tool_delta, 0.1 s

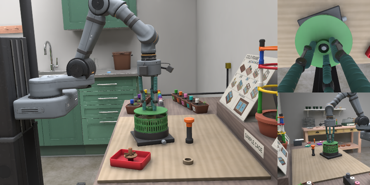R 39 282 1212, 0 100 0, 60 0 -80, 38. Base. Camera 439, -1 18 98, 100 4 0

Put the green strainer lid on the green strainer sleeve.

R499500505500500500496 B500500500
